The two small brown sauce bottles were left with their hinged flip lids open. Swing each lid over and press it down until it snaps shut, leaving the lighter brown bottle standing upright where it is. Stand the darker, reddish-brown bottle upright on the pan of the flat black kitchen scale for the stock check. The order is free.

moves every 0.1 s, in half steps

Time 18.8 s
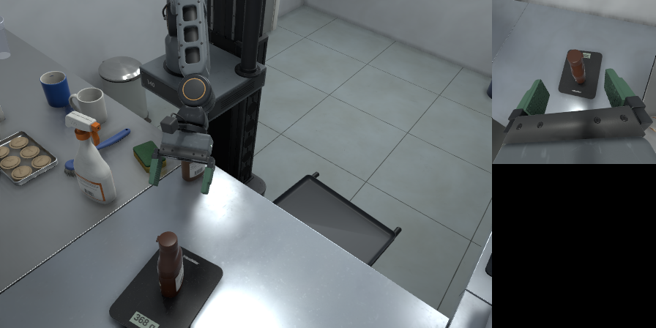C544 R479661387488560421401500515094e473589500

hold
hold
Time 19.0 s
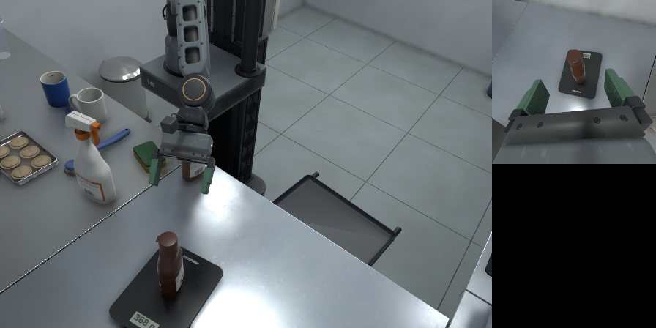C544 R479661387488560421401500515094e473589500

done
